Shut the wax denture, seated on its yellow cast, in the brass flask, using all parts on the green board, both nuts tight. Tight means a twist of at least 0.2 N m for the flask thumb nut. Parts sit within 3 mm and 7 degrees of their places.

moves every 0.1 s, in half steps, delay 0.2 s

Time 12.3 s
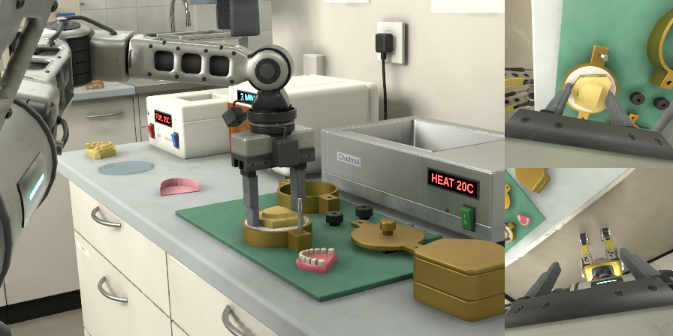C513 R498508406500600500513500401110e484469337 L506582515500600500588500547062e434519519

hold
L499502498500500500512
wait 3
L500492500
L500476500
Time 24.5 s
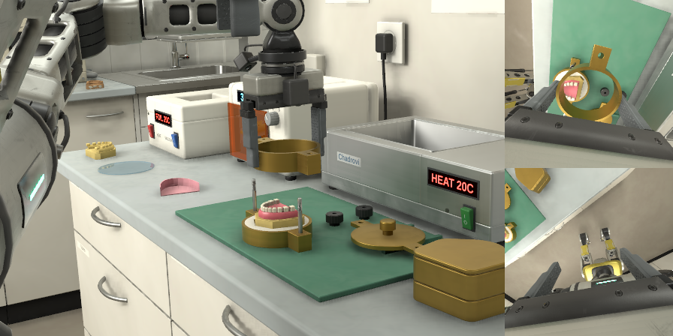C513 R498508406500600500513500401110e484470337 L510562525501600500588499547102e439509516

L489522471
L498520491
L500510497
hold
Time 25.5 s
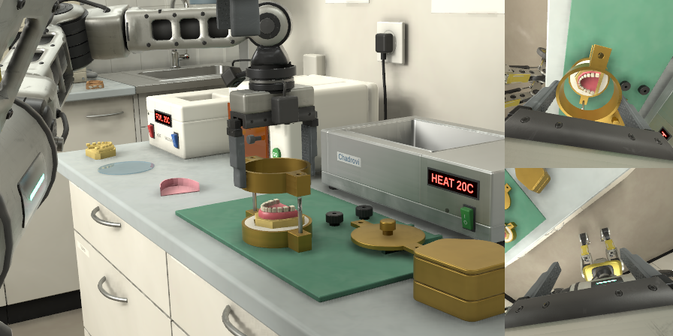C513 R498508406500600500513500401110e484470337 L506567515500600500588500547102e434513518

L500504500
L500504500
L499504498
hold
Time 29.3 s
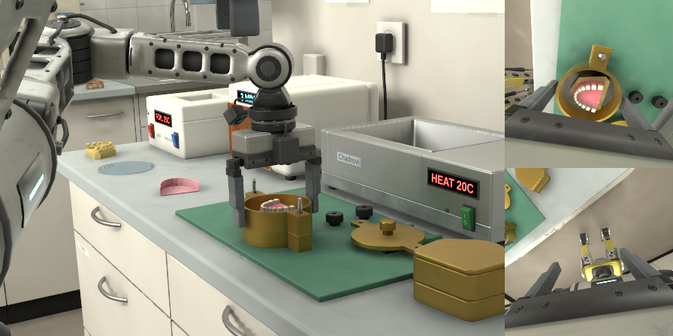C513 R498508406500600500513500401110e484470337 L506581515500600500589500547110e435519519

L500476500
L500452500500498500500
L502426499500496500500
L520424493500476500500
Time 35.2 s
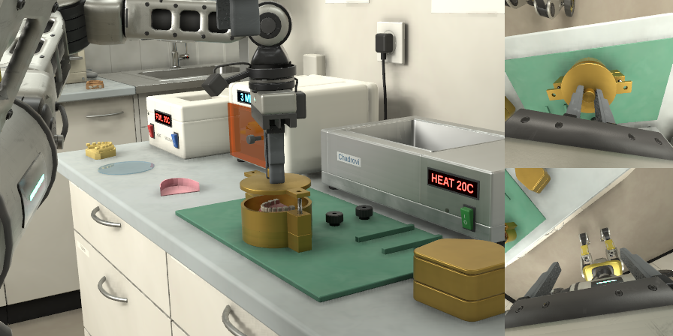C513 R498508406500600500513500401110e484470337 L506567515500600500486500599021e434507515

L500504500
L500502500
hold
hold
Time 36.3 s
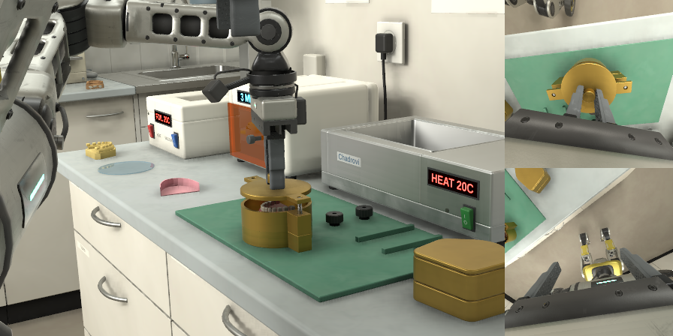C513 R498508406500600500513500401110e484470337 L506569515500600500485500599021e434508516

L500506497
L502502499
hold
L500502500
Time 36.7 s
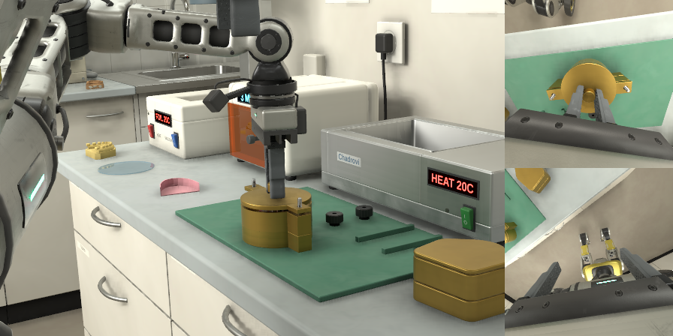C513 R498508406500600500513500401110e484470337 L506572515500600500485500599021e435509516

L499502498
L499502498
hold
hold
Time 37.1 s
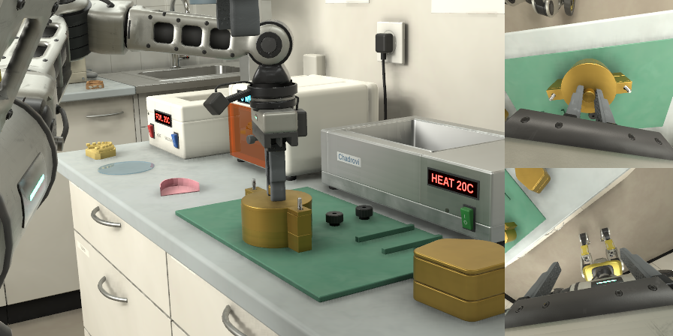C513 R498508406500600500513500401110e484470337 L506573515500600500485500599021e435509516

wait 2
L500502500500500500523
hold
L500502500
hold
L500492500
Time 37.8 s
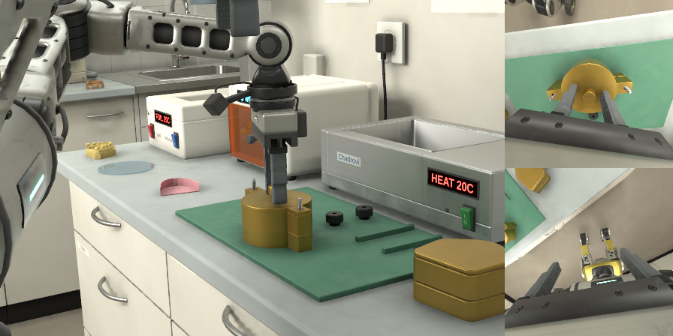C513 R498508406500600500513500401110e484470337 L506573515500600500485500599044e435510517

L500476500
L501452502500498500500
L505426503500492500500
L524442514500468500500
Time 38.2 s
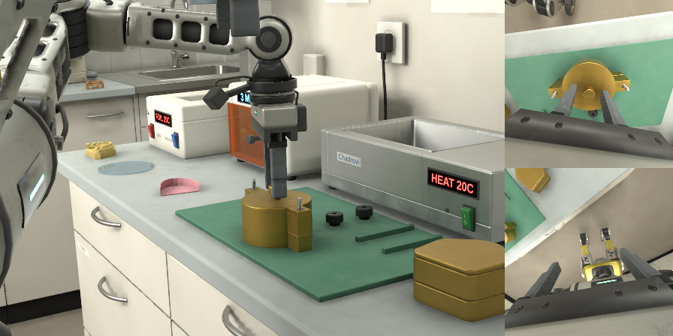C513 R498508406500600500513500401110e484470337 L506570515500600500485500599044e434509516

L556492529500434500500
L576540541500410500500
L578560544500402500500
L568566537500408500500
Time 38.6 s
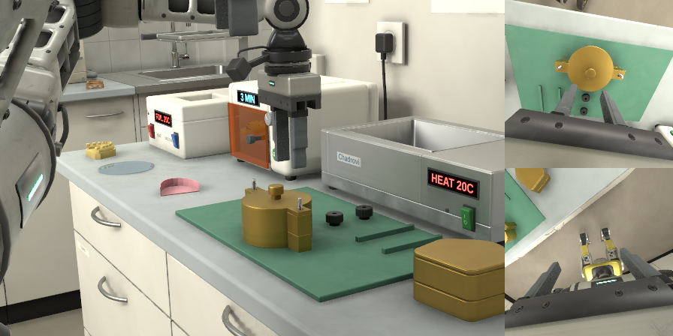C513 R498508406500600500513500401110e484470337 L516564520500600500446500584044e445500512

L553568529502420499500e574512483
L534562519500444497500e549514490
L513546510500474497500
L501528504
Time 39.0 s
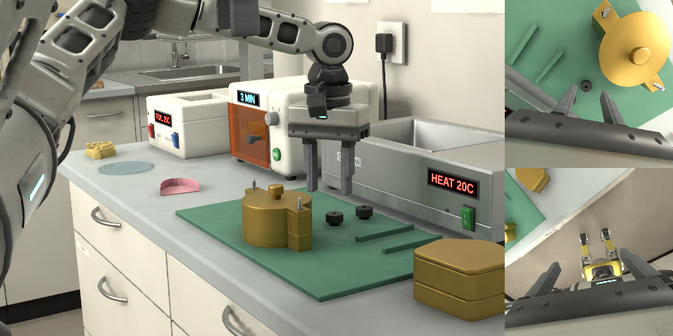C513 R498508406500600500513500401110e484470337 L527577526499600500410499544044e459502508

L498512501
L500504500500500500500
hold
hold
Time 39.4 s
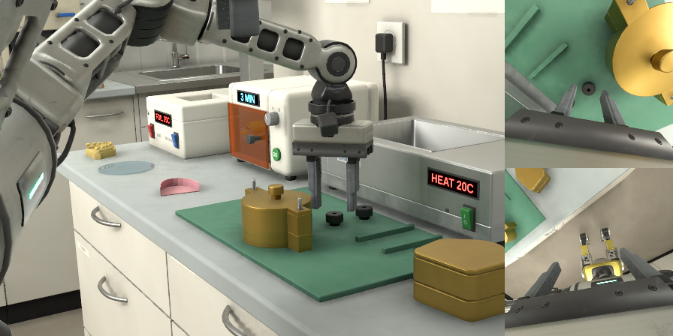C513 R498508406500600500513500401110e484469337 L528582527500600500408500539044e462504508

hold
L500510500
L502520499
L500524500
L500522500
L500516500
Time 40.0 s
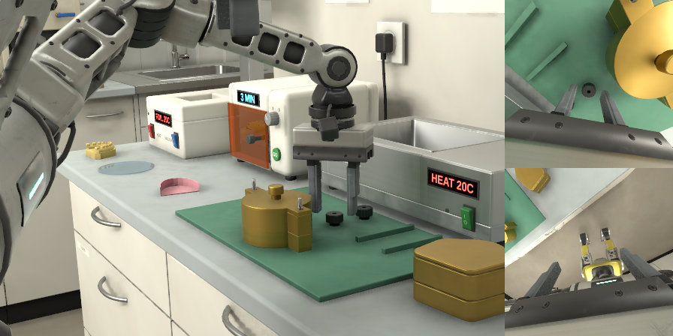C513 R498508406500600500513500401110e484469337 L528584527500600500408500538044e463505509

L500508500
L500502500
hold
hold
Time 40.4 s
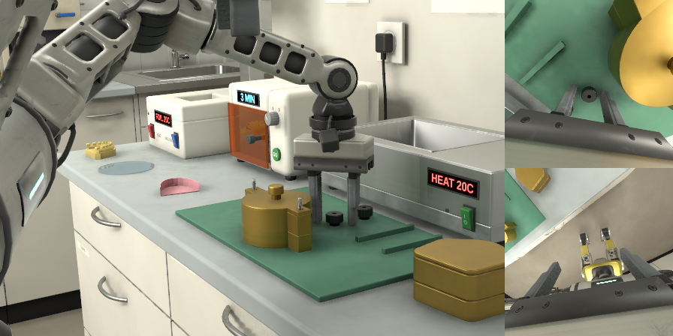C513 R498508406500600500513500401110e484469337 L528587527500600500408500538044e464506509

L500500500500500500469
hold
hold
hold
L500490500
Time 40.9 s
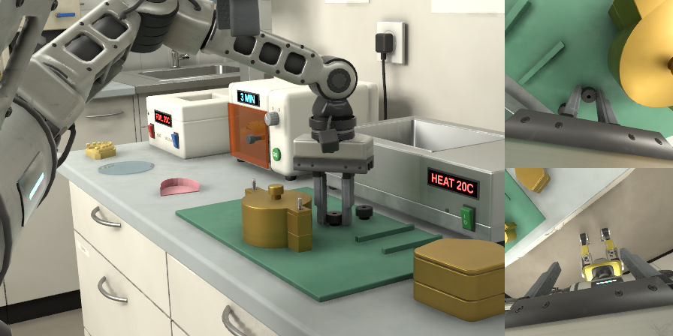C513 R498508406500600500513500401110e484469337 L528587527500600500408500538025e464506509

L500474500
L497450500500482500500
L487426500500448500500
L468414503500418500500
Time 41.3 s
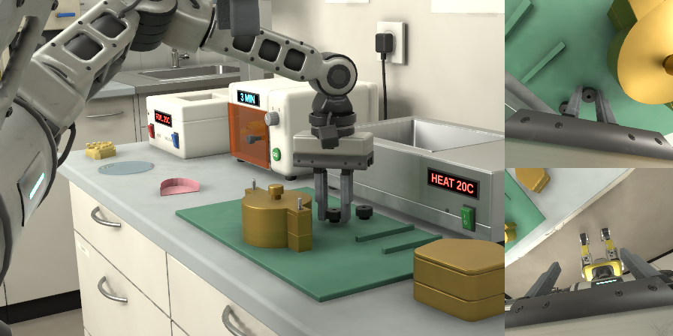C513 R498508406500600500513500401110e484469337 L528585527500600500408500538025e463505509

L446420504500404500500e444446486
L425438507500400500500
L410456510500400503500
L405480508498402501500
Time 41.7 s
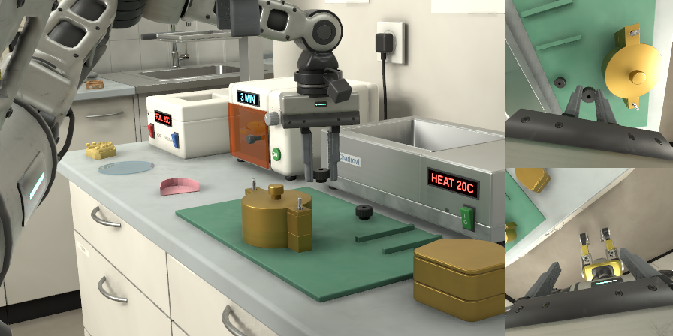C513 R498508406500600500513500401110e484469337 L522569527501600500401501487025e454496507

L411504509498408501500
L434518505500430503500e448494497
L467526504501460502500
L490524500501484502500
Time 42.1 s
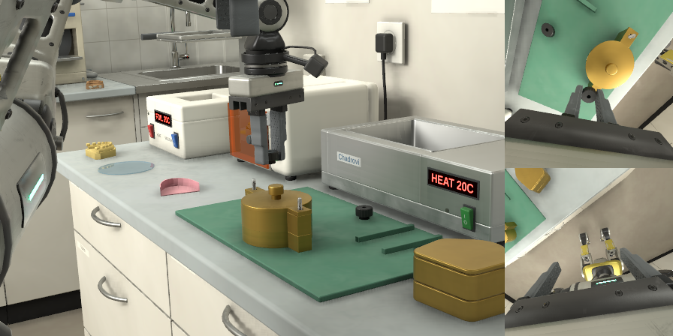C513 R497508406500600500513500401110e484470337 L503563529501600500434500425025e437489505

hold
hold
hold
hold
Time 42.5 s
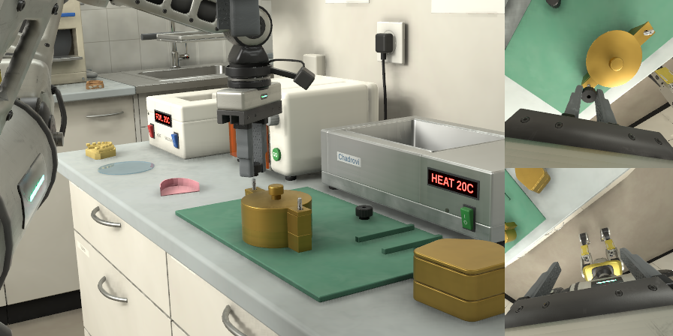C513 R498508406500600500513500401110e484470337 L498567529500600500449500414025e434490505

hold
L501504502
L503506500
L502506499
L500506500
L500506500
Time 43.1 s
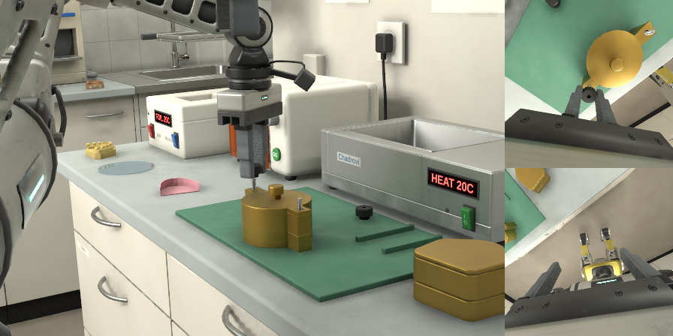C513 R498508406500600500513500401110e484470337 L499568529500600500449500414025e435490506

L500504500
L500504500
L500506500
hold
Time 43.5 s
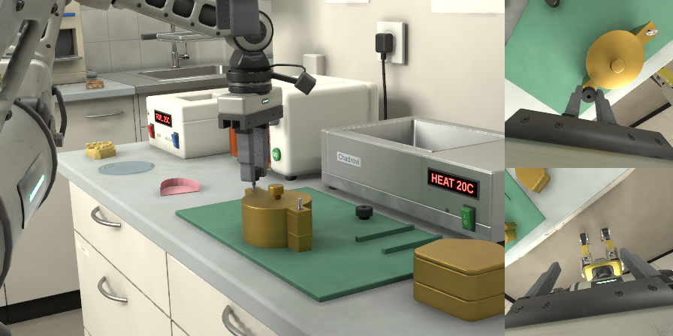C513 R498508406500600500513500401110e484470337 L499569529500600500449500414025e435490506

hold
hold
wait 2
L500506500500468500500
L500512500500436500500
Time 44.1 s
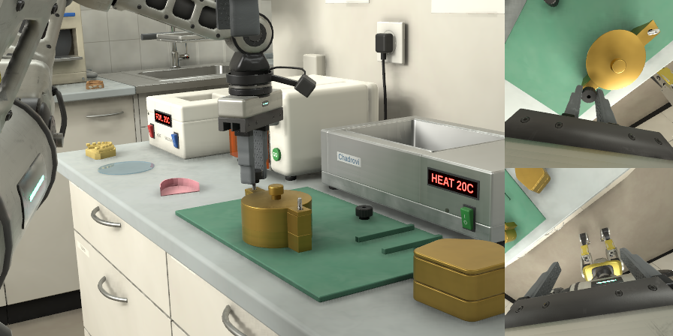C513 R498508406500600500513500401110e484470337 L499570529500600500449500414025e435490506

L500510500500428500500
L500506500500444500500
L500504500500510500500e500500503
L499502498500578500500e484520518
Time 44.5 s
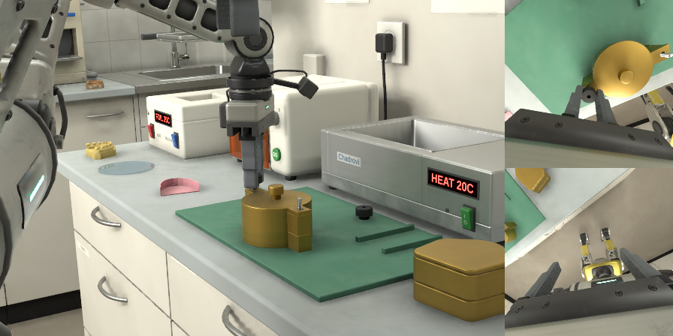C513 R498508406500600500513500401110e484470337 L499572529500600500482500402025e437488504

L499502498500614500500
L500502500500622500500
L500502500500624500500e479538525
L500502500500624500500
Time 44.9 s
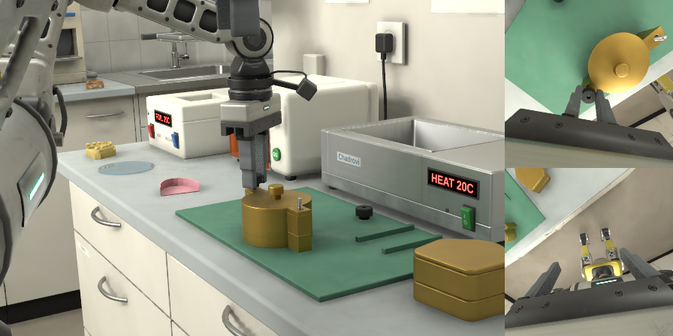C513 R498508406500600500513500401110e484469337 L499572529500600500446500416024e435491507

L500502500500624500500
L501502502500624500500e487536519
L501502502500622500500
L501502502500622500500
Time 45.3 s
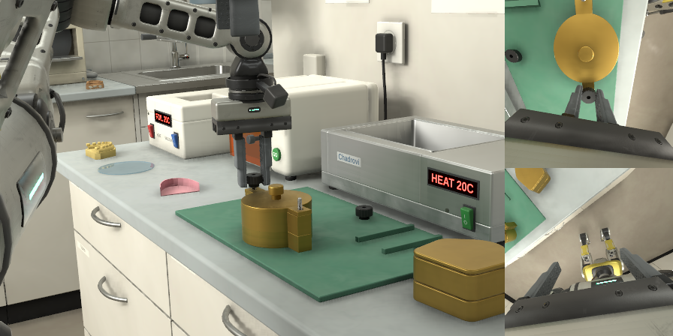C513 R498508406500600500513500401110e484469337 L498572529500600500400500490024e430500512

L501502502500624500500e493532514
L503502500500624500500
L503502500500622500500
L503502500500622500500e498528510
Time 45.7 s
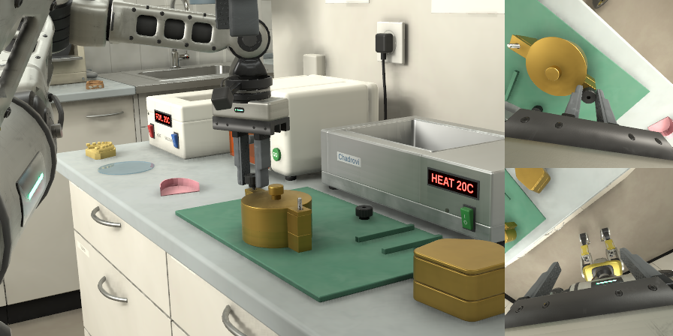C513 R497508406500600500513500401110e484469337 L498572529500600500430500572024e428507515

L503502500500624500500
L504502499500624500500
L504502499500622500500e501526507
L503502497500622500500
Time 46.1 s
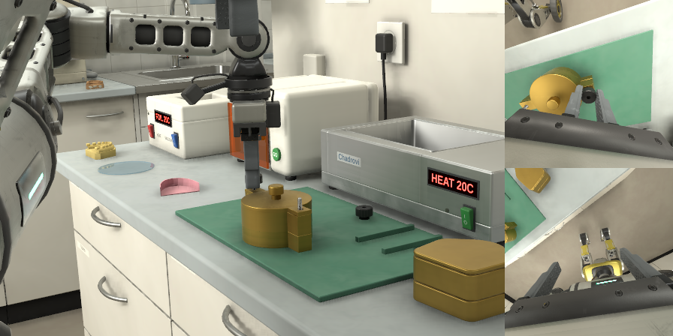C513 R497508406500600500513500401110e484469337 L498572530500600500512500599024e427513517

L503502497500624500500
L503500497500624500500e498518504
L503500497499624498500
L502500496499624498500
